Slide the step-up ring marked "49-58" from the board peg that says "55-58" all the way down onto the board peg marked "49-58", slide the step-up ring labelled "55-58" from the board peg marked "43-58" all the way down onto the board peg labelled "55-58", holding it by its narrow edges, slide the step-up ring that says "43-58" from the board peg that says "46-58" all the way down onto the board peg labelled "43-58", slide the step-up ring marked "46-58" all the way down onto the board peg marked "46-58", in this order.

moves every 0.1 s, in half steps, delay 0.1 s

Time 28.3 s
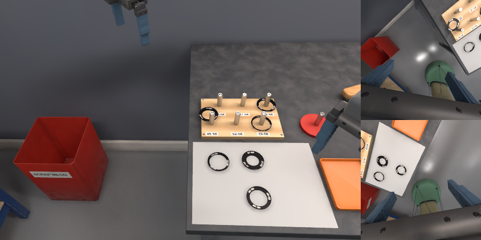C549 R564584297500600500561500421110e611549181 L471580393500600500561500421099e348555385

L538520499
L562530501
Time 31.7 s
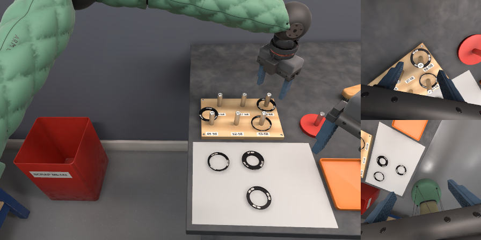C549 R564584297500600500561500421110e611548182 L566633396500600500561500421072e442547392

L500562500e530536502
L500566500e531534500
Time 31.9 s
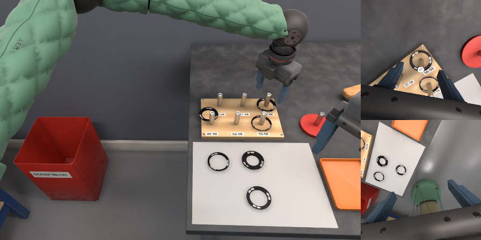C549 R564584297500600500561500421110e611548182 L566639396500600500561500421072e443550393

L499550499501500499500
L499530499
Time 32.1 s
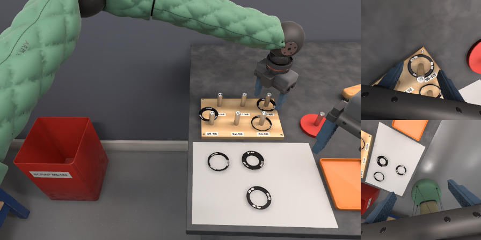C549 R564584297500600500561500421110e611548182 L566647397500600500561500421072e444552393

L497512497
hold
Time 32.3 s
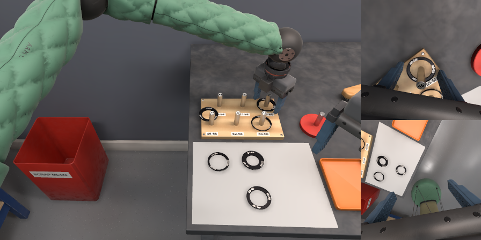C549 R564584297500600500561500421110e611548182 L566650397500600500561500421072e445554393

hold
L500496497500500500484
hold
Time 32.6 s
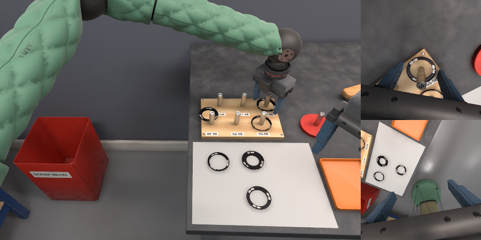C549 R564584297500600500561500421110e611548182 L566650397500600500561500421072e445554393

hold
hold
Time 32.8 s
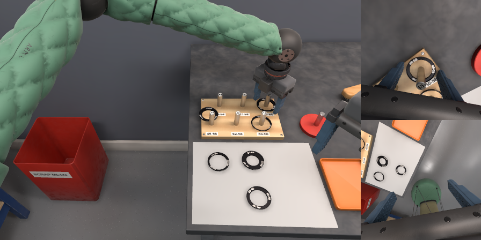C549 R564584297500600500561500421110e611548182 L566650397500600500561500421059e445554393

L499494499500500500495
L499482499
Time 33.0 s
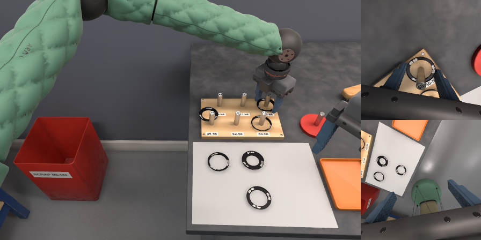C549 R564584297500600500561500421110e611548182 L566650397500600500561500421059e445554393

L500468497
L500446497
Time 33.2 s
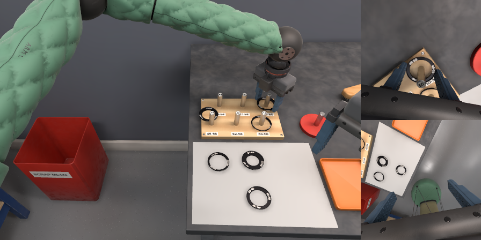C549 R564584297500600500561500421110e611548182 L566648397500600500561500421059e444554393

L499430499e509480492
L499440496e513480490
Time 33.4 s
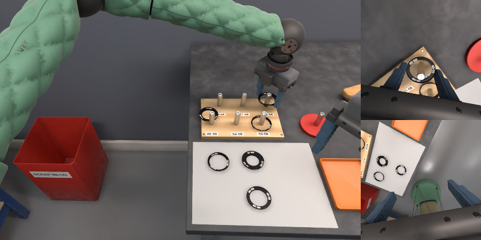C549 R564584297500600500561500421110e611548182 L566643397500600500561500421059e443552393

L499456496
L500480497
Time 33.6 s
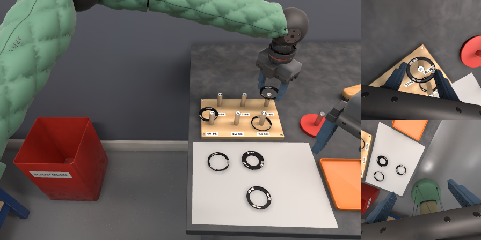C549 R564584297500600500561500421110e611548182 L566636396500600500561500421059e443548392

hold
hold
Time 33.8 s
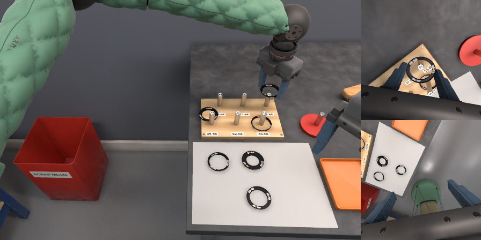C549 R564584297500600500561500421110e611548182 L566634396500600500561500421059e442547392

L499496499
L496494499
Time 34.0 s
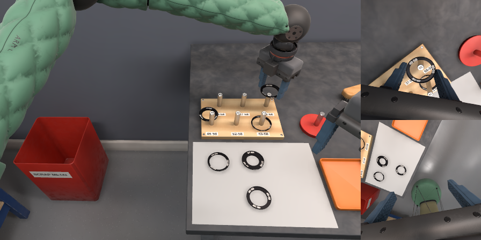C549 R564584297500600500561500421110e611548182 L566634397500600500561500421059e443548392

L486494497
L470492498500498500500
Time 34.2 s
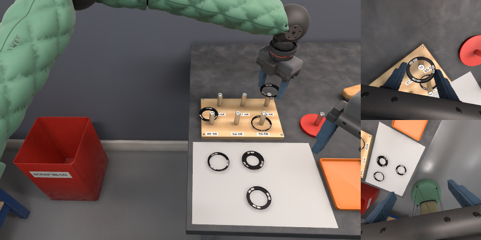C549 R564584297500600500561500421110e611548182 L566634397500600500561500421059e442547392

L445488501500496500500
L421484502500496500500
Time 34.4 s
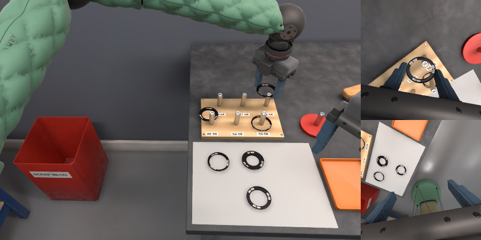C549 R564584297500600500561500421110e611548182 L562634397500600500562500422059e439547393

L405480500500496500500e426496513
L404480501500496500500e423496510
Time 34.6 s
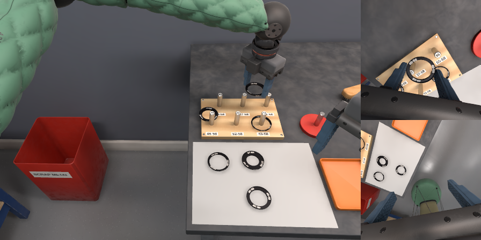C549 R564584297500600500561500421110e611548182 L552632397501600500563500423059e430547395

L404486501500494503500e425504509
L409498501500494503500e431514509
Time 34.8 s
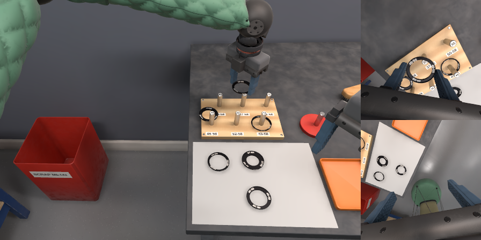C549 R564584297500600500561500421110e611548182 L542630397501600501565500424059e420545396

L436518503e450544515
R500498497 L465542504e483556517
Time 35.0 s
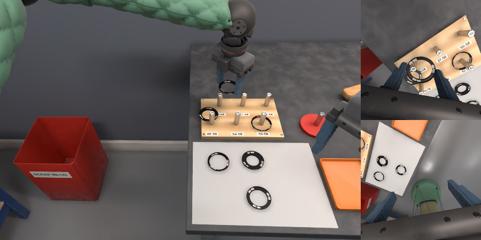C549 R564584297500600500561500421110e611549182 L533631398501600501566500425059e410546397

L487564504499498501500e510546513
L500572503500498500500e525536509
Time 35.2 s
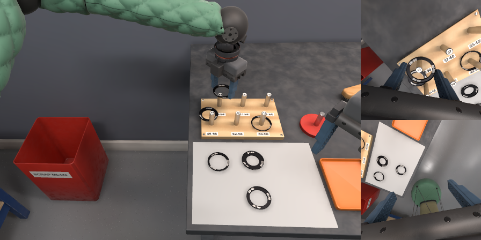C549 R564584297500600500561500421110e611549182 L530635398500600500566500425059e406552398

L503560500e528528506
L501538499e521522505
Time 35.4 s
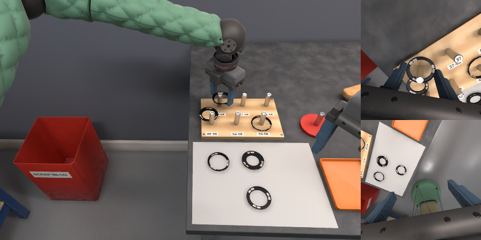C549 R564584297500600500561500421110e611549182 L530645399500600500567500426059e407555399

L499518499e520516503
L497508497500500500513e518510502
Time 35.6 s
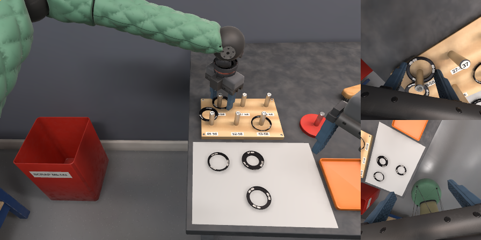C549 R564584297500600500561500421110e611549182 L531648399500600500567500425059e408557400

hold
hold
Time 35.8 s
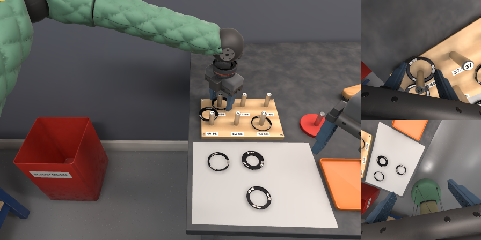C549 R564584297500600500561500421110e611549182 L530650399500600500567500426059e408558400

hold
hold
hold
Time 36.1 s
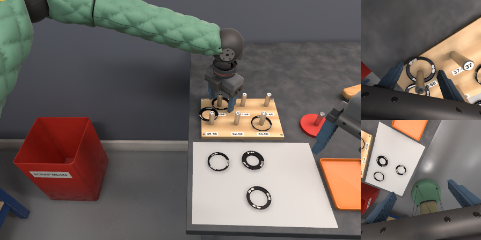C549 R564584297500600500561500421110e611549182 L530650399500600500567500425072e408558400

L499482499
L500464497
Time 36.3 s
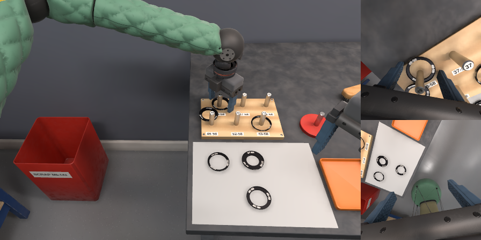C549 R564584297500600500561500421110e611549182 L530649399500600500567500425072e408558400

L500438497
L503420494e507472493
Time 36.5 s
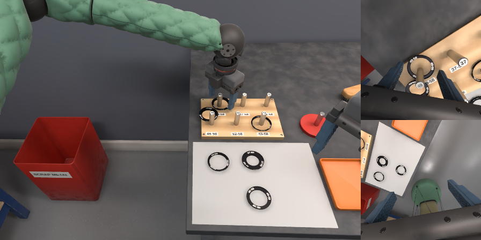C549 R564584297500600500561500421110e611549182 L530645399500600500567500425072e408557400

L519424482500498500500
L540440467
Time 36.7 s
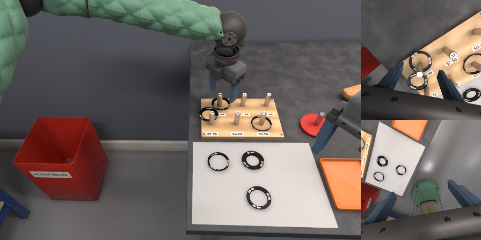C549 R564584297500600500561500421110e611549181 L531636399500600500567500426072e407554399

L560468453500496500500
L576486440500494500500e595484489
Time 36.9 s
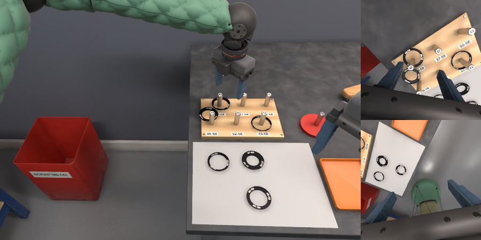C549 R564584297500600500561500421110e611549181 L536631395500600500568500426072e410551398

L583496433500494500500e605484485
L579500435501494499500e604492483
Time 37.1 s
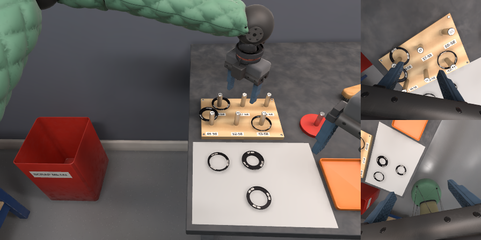C549 R564584297500600500561500421110e611549182 L545630388500600500569500428072e419549397

L565518443e591508487
L549536458500496500500e575522491
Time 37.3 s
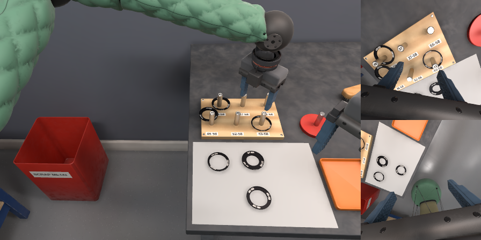C549 R564584297500600500561500421110e611549182 L554631381500600501571500429072e428547395

L526556478e555532497
L509570492e535538502
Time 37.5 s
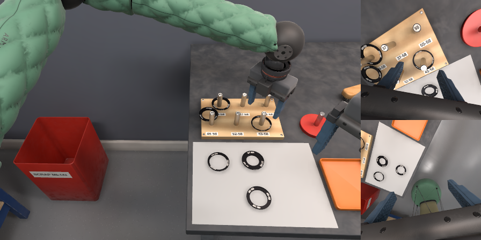C549 R564584297500600500561500421110e611548182 L558636378500600500572500430072e435548394

L499560499e525536503
R497496500 L497542497e521528502
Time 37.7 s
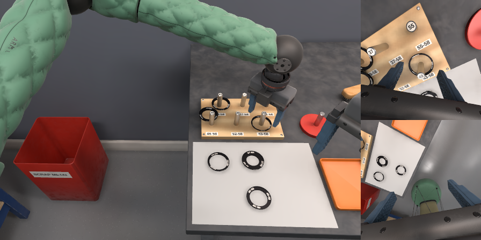C549 R564584297500600500561500421110e611549182 L559645377500600500572500431072e438551394

L500522497
L500508497
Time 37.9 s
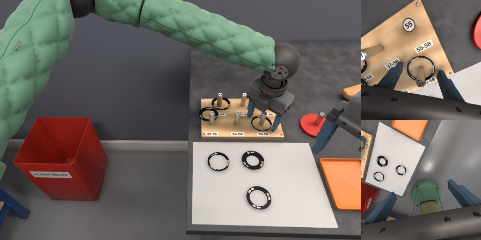C549 R564584297500600500561500421110e611549182 L559649377500600500572500430072e439553395

R499498496
hold
